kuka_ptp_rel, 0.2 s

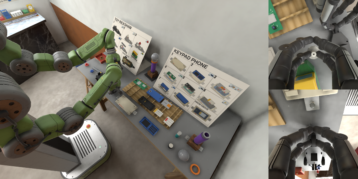R joints -13 -19 54 75 149 134 -32, 445 -38 25, 0 31 -95, -100 -2 -1, 0, tips 18 -6 146, 18 7 146, -18 12 146, -18 -11 147. L joints -9 8 48 55 148 146 123, 528 21 81, -12 -40 -91, -95 30 0, 0, tips 18 6 146, 18 -7 146, -18 -10 146, -18 14 147. Torso joints 681. Base. Camera 259 -537 721, 35 47 -81, 79 -61 -1

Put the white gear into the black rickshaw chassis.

R: PTP_REL {A1 0.04, A2 0.07, A3 -0.03, A4 -0.07, A5 0.03, A6 -0.01, A7 -0.03}
L: PTP_REL {A1 3.12, A2 -10.32, A3 7.36, A4 6.91, A5 -4.01, A6 5.57, A7 -0.54}
